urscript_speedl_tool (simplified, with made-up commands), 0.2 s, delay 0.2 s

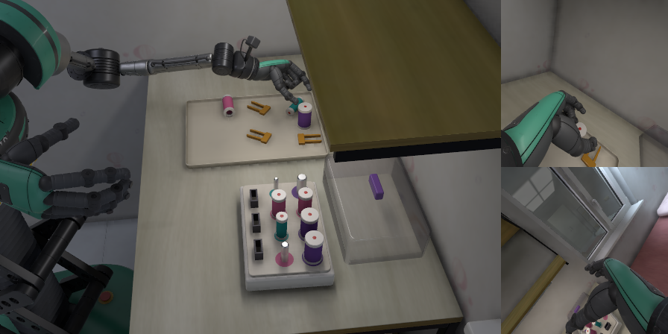R -207 440 466, 72 16 67, 67 10 -74, 96, tips 15 -12 123, 21 106 124, 4 106 125, -13 107 122, -28 104 102. L 109 824 1076, 66 58 -47, -58 0 -81, 33, tips 15 -14 124, 15 -80 126, 6 -44 74, -10 -40 66, -21 -39 59. Base. Camera 946, -2 71 70, 100 3 0

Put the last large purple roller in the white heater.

right: speedl(in_tool([0.000, 0.000, 0.000, 0.00, 0.00, 0.00]), a=5)
right: rq_move(0)
right: set_thumb([0.000, 0.000, 0.000])
right: set_index([0.000, 0.000, 0.000])
right: set_middle([0.000, 0.000, 0.000])
right: set_ring([0.000, 0.000, 0.000])
right: set_little([0.000, 0.000, 0.000])
left: speedl(in_tool([-0.030, -0.006, 0.020, 0.00, 0.00, 0.00]), a=5)
left: rq_move(167)
left: set_thumb([0.000, 0.000, 0.000])
left: set_index([0.000, 0.000, 0.000])
left: set_middle([0.000, 0.000, 0.000])
left: set_ring([0.000, 0.000, 0.000])
left: set_little([0.000, 0.000, 0.000])
set_base([0.000, 0.000, 0.00])
